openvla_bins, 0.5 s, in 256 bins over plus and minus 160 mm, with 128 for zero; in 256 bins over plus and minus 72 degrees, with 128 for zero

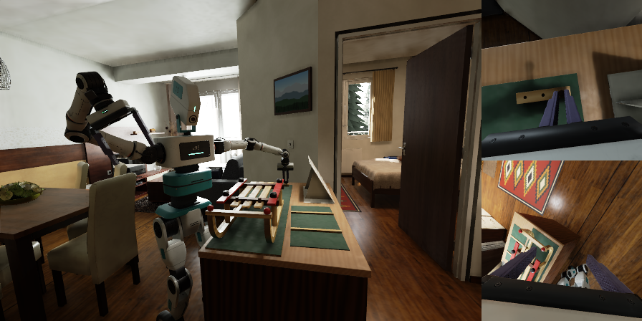R -370 -29 759, 46 87 17, -88 47 -2, 128. L 383 179 1865, 12 91 40, 96 -1 -26, 15. Base. Camera 504, -5 -99 -14

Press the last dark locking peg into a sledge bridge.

128 128 128 128 128 128 255 121 103 110 128 128 128 1 128 128 128
